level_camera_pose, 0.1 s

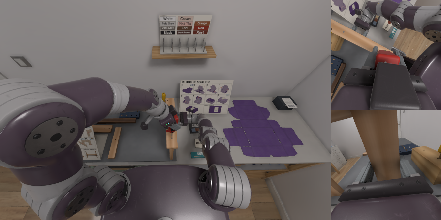R 38 798 514, -100 1 -1, -1 -1 100, 70. L 43 502 304, 46 87 15, 32 0 -95, 46. Base. Head -1 53. Camera 921, 0 80 60, 100 0 0
R510699379400501499499499600070 L511625326546587515532500405046 B500500500 E500500

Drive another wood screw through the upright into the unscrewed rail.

R510699379400501499499500600059 L511626326546587515532500405036
